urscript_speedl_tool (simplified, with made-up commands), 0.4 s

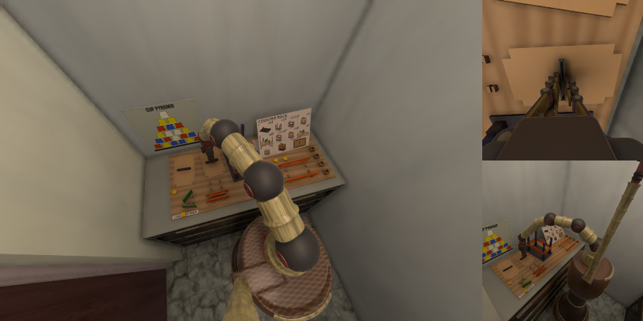R -215 1015 635, -1 100 0, -33 0 94, 13. Base. Camera 1053, 0 85 53, 100 0 0

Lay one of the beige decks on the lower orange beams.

speedl(in_tool([0.001, 0.000, -0.074, 0.00, 0.00, 0.00]), a=5)
rq_move(255)
set_base([0.000, 0.000, 0.000])
